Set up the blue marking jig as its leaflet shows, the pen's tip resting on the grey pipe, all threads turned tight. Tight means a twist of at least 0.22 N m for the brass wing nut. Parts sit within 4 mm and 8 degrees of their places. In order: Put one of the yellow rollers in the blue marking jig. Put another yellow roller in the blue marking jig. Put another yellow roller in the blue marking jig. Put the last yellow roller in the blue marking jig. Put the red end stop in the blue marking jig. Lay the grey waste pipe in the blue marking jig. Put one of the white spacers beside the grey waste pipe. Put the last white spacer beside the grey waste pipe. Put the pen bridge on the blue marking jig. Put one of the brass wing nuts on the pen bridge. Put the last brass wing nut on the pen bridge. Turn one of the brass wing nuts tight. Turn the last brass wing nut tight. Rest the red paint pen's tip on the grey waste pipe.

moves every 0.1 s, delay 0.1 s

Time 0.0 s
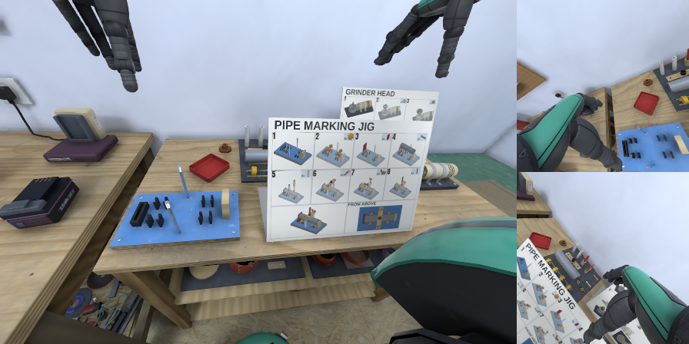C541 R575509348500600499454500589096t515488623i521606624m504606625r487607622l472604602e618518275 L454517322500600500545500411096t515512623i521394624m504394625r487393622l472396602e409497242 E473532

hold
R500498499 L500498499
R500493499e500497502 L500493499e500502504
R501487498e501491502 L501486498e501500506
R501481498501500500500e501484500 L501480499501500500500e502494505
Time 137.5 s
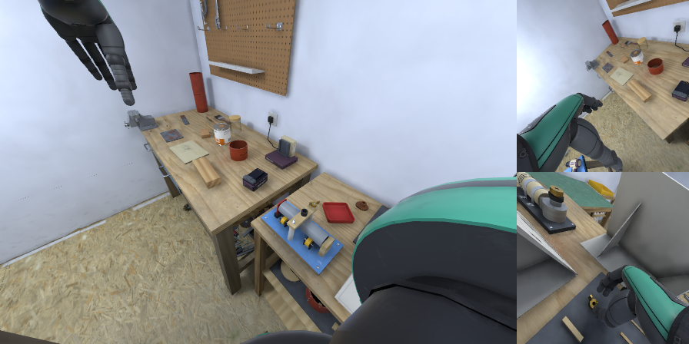C539 R658642295511599492447499415024t515527624i524566625m506566625r490540566l479539559e611537294 L441521335500600499550500413096t515512623i521394624m504394625r487393622l472396602e409520258 E470538

R500520499500504500500
R501516500500503500500
R500510500
hold
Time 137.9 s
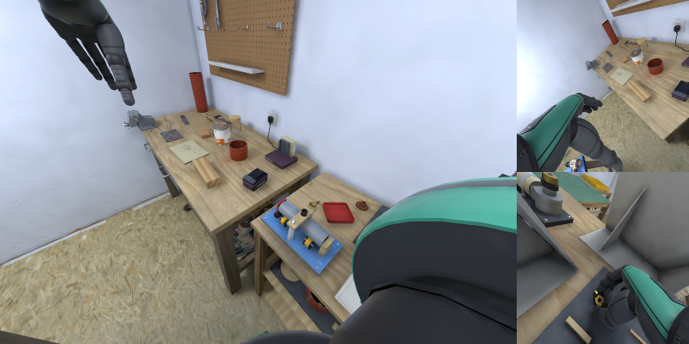C539 R657650295511599491442499419024t515527624i524566625m506566625r490540566l479539559e610548293 L441521335500600499550500413096t515512623i521394624m504394625r487393622l472396602e409520258 E470538

hold
Rt500502501i500497500m501498501
Rt500504500i500495500m500496500
Rt500504500i500495500m500495500
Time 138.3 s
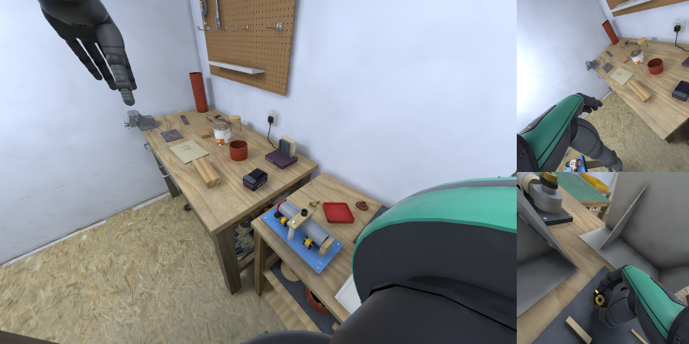C539 R658650295511599491442499419020t515529625i524564626m506565625r490540566l479539559e610548293 L441521335500600499550500413096t515512623i521394624m504394625r487393622l472396602e409520258 E470538

Rt500505500i500495500m500495500
Rt500504500i500495500m500495500
Rt500501500i500499500m501500500
Rt501507497i499496498m500498498
Rt502515495i499494497m500495497r500500497l500501498
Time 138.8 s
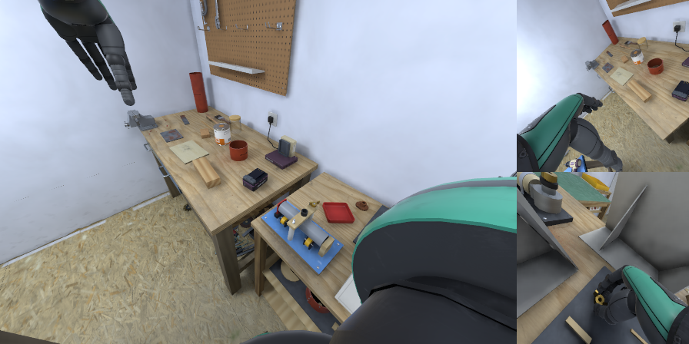C539 R658650295511599491442499419015t515531625i524560626m507561626r490540566l479539559e610548293 L441521335500600499550500413096t515512623i521394624m504394625r487393622l472396602e409520258 E470538

Rt502519493i498491496m499492496l501500497
Rt502517494r500500497l501501497
Rt501514496i498492498m499494498r500500497l501501498
Rt501510497i499493498m500495498l500500498
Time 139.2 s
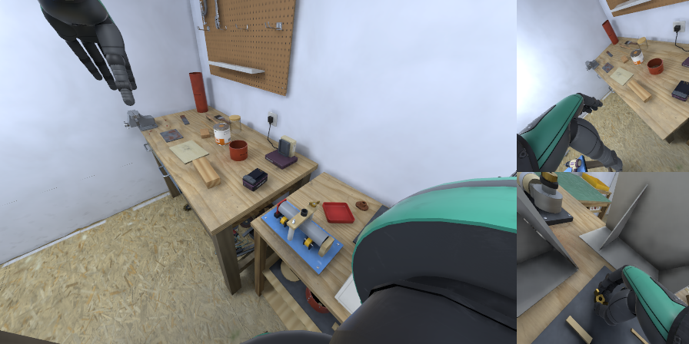C539 R658650295511599491442499419012t515533624i523561625m506560624r491540562l479539556e610548293 L441521335500600499550500413096t515512623i521394624m504394625r487393622l472396602e409520258 E470538

Rr500500497l500500498
R500497500m500495498l500500498
R497487501r499500497l500501498
R492476504500502500500
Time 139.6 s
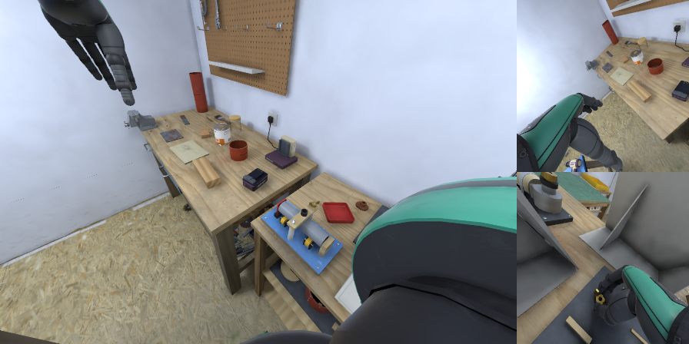C539 R658650295511599491442499419012t515533624i524560625m506560624r491540560l479540554e610547293 L441521335500600499550500413096t515512623i521394624m504394625r487393622l472396602e409520258 E470538

R478471512500505500500t501512496r500501498l500501498
R463474519500507500500t501514496i499492498m500494498
R454479524500509500500t501516495i499491497m500493497
R451483526500509501500i498490497r499501499l500501499
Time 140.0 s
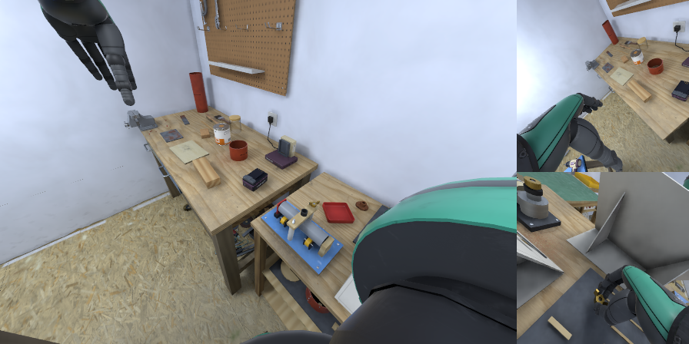C539 R647639301511599491436500423012t515533624i524560625m506560625r490541557l478541552e611529294 L441521335499600499550500413096t515512623i521394624m504394625r487393622l472396602e409520258 E470538

R450487527499510501500
R450488527499510501500r499501499
R450489526500510501500
R450489524500509501500
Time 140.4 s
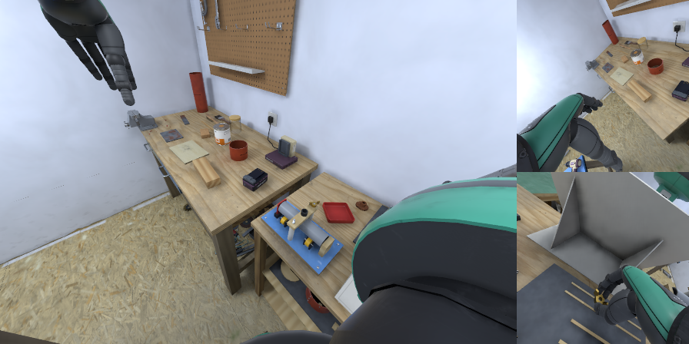C539 R628634310510599489428499431012t515533624i523560626m506560625r490542556l478542551e610523293 L441521335499600499550500413096t515512623i521394624m504394625r487393622l472396602e409520258 E470538

R449489522500509501500
R448488521500510501500
R448488520501510501500e500494497
R447489519501510501500
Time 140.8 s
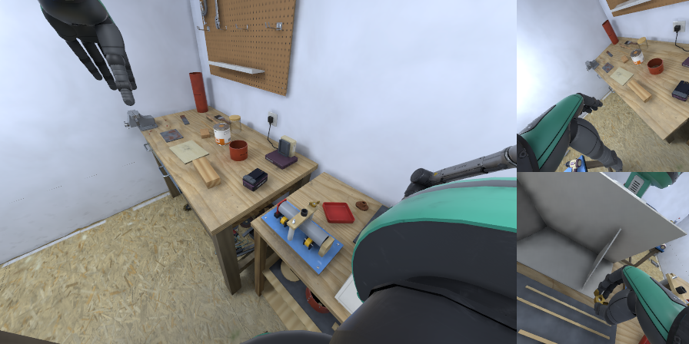C539 R607629320508599488419499441012t515533624i523560626m506560625r490542556l478542551e609518293 L441521335499600499550500413096t515512623i521394624m504394625r487393622l472396602e409520258 E470538

R447489518500510501500
R447488516500510500500
R446488515500509500500
R446488513500509501500
